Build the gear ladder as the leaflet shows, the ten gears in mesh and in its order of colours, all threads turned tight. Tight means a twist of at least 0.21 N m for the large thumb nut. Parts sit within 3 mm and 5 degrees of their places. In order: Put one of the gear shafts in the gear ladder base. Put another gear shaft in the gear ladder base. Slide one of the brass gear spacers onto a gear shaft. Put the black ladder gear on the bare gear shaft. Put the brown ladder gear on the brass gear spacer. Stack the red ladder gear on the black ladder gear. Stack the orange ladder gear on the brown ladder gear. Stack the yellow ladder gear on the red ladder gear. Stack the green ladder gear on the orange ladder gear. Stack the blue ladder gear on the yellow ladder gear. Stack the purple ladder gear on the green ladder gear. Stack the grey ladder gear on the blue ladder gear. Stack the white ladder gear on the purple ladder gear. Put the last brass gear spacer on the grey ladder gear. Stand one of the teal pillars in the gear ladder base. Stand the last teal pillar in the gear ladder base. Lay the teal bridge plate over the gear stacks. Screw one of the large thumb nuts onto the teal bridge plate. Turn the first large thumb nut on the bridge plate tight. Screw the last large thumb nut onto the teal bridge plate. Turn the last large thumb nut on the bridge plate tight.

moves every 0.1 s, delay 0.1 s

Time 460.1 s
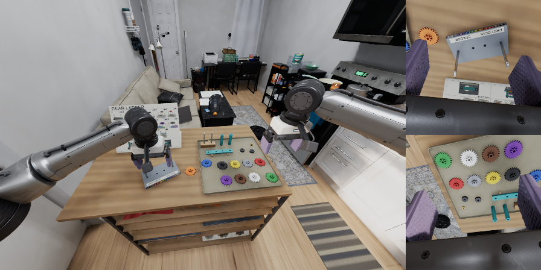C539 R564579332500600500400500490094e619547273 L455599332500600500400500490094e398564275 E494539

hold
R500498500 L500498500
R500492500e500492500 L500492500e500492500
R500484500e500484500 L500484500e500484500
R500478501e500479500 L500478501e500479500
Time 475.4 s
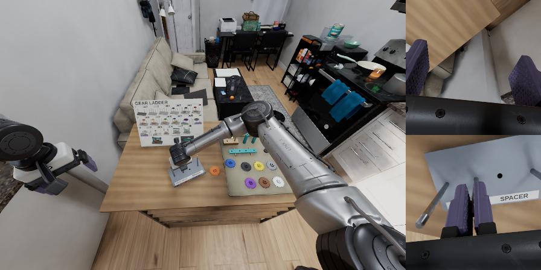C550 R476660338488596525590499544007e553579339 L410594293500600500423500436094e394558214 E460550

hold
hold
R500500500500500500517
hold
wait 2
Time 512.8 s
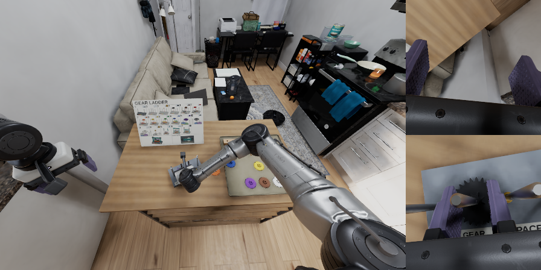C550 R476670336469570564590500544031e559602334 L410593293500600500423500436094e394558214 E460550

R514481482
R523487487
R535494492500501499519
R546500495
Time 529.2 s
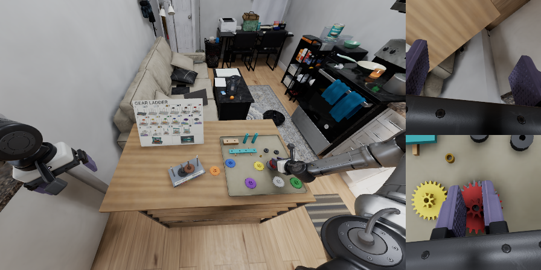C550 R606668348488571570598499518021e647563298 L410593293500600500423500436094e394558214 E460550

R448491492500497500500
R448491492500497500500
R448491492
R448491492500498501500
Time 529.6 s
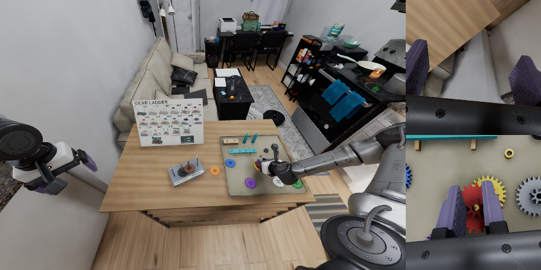C550 R586665345486571569598499521021e643568304 L410593293500600500423500436094e394558214 E460550

R448491492500497501500
R449491492500497500500
R448491492500498500500
R447491491500498500500e468523525
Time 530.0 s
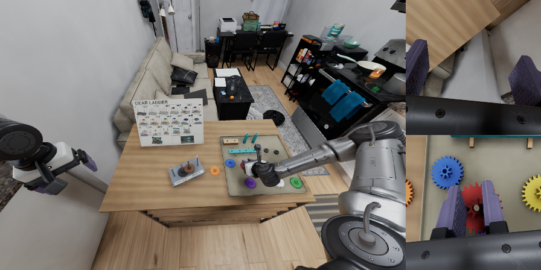C550 R563661341483571569597499524021e635577313 L410593293500600500423500436094e394558214 E460550

R448491492501498500500e464522525
R448491492501497500500e461521524
R448492491
R448491492500498500500
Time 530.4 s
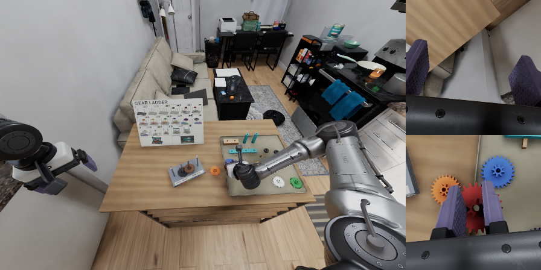C550 R540657338481570569596499527021e620587323 L410593293500600500423500436094e394558214 E460550

R448491492500498500500
R448491492500497501500
R448491491
R448491491500498500500e448509512
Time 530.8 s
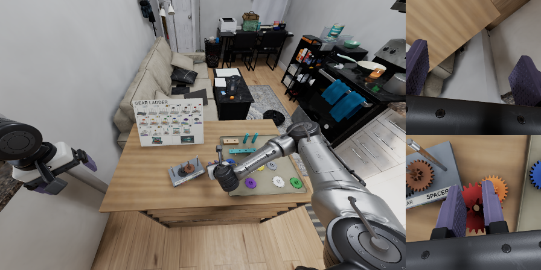C550 R514652334478570568595500531021e599595331 L410593293500600500423500436094e394558214 E460550

R448491492500498500500
R450491493500497500500
R453492492
R458492493500498500500
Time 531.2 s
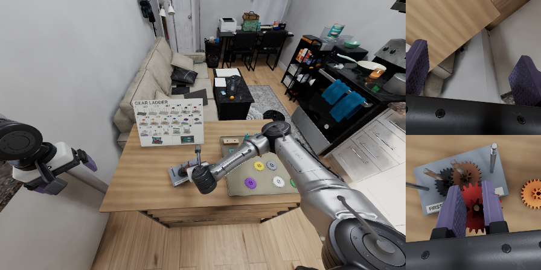C550 R492648330476570567594499534021e577599335 L410593293500600500423500436094e394558214 E460550

R469494494
R482496497
R493499499
R498500500
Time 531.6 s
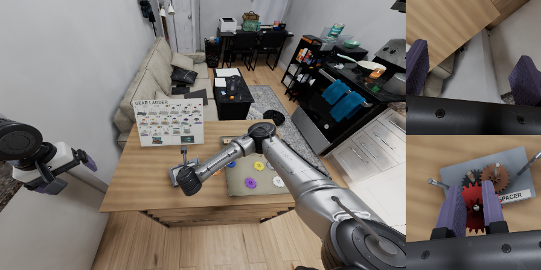C550 R481646328475570567594499535021e563600335 L410593293500600500423500436094e394558214 E460550

hold
hold
R496499508
R492499517
R489500524499499500500
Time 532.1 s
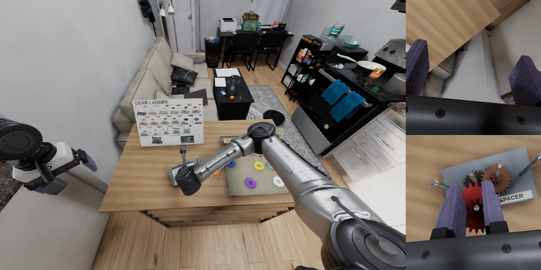C550 R479646330475570567593499535021e563600335 L410593293500600500423500436094e394558214 E460550

R489502524499499501500
R493504516
R497506507
R499506501
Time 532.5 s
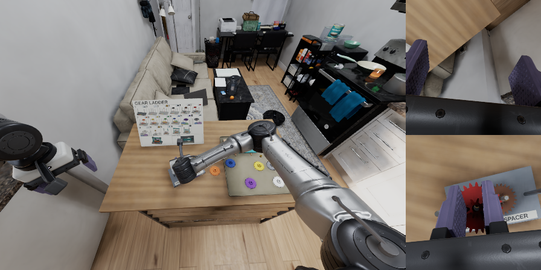C550 R475647338474571566593500536021e563599336 L410593293500600500423500436094e394558214 E460550

R500505500
R501503500
hold
hold
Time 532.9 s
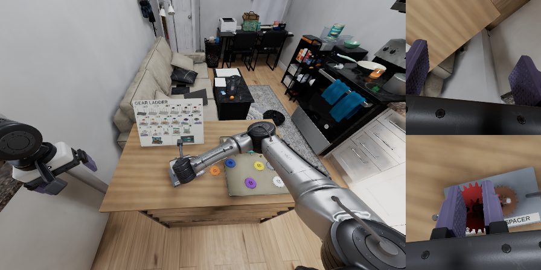C550 R475649339474571566593500536021e562600335 L410593293500600500423500436094e394558214 E460550

hold
R500507500
R500516499
R500523499
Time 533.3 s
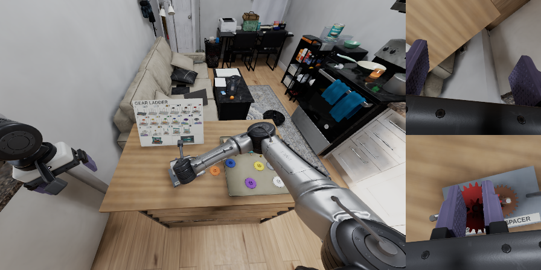C550 R475651339474571566593500536021e563600335 L410593293500600500423500436094e394558214 E460550

R500527499
R500528500
R500526500
R500520500
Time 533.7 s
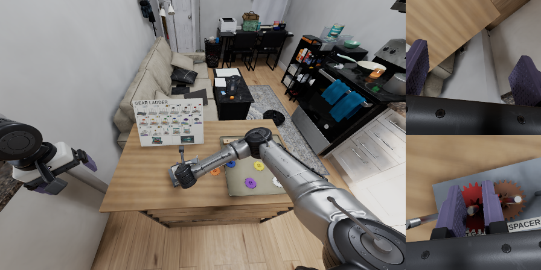C550 R475663339474571566593500536021e562606333 L410593293500600500423500436094e394558214 E460550

R500514500
R500509500e496501499
R500506499
R500503500500500499500
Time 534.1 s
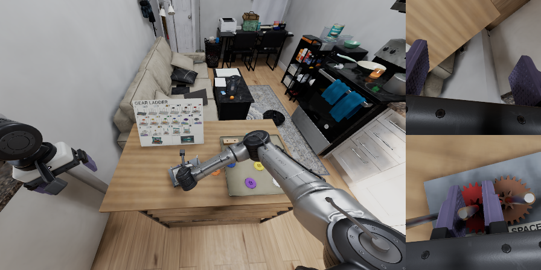C550 R475669339474571566593500536021e561608332 L410593293500600500423500436094e394558214 E460550

hold
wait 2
R500500500500500500510
hold
hold
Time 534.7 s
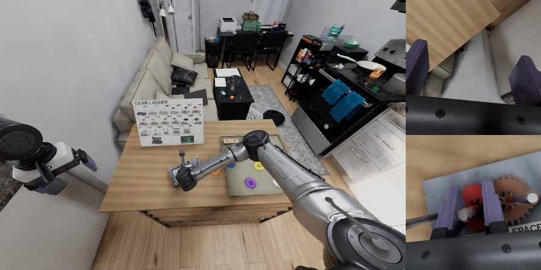C550 R475669339475571566593500536021e560608331 L410593293500600500423500436094e394558214 E460550

hold
hold
hold
R501499499
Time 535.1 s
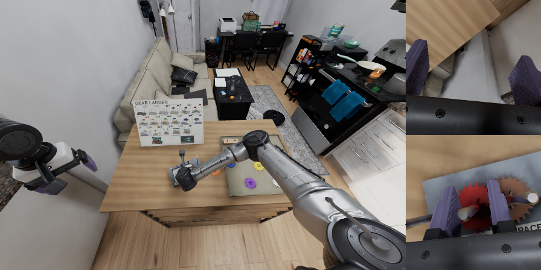C550 R475669339475571566593500536031e560608331 L410593293500600500423500436094e394558214 E460550

R503493494
R506486488
R508481483
R511480482500501500500
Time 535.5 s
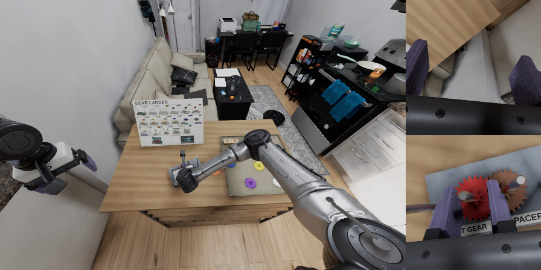C550 R477665335475571566593500536031e561607332 L410593293500600500423500436094e394558214 E460550

R520487489500502500500
R530497499500503500500
R541507508500504500500
R548513513500505500519
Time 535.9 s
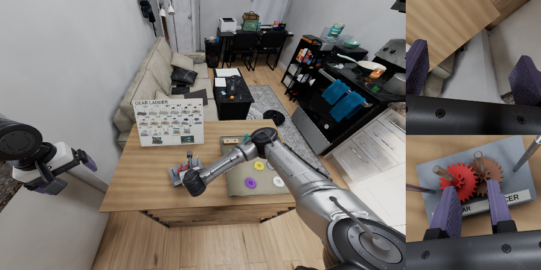C550 R487661332477571567594500533031e568606333 L410593293500600500423500436094e394558214 E460550

R551515516500505500500
R550515516500505500500
R547514515500504500500
R542512513500504500500
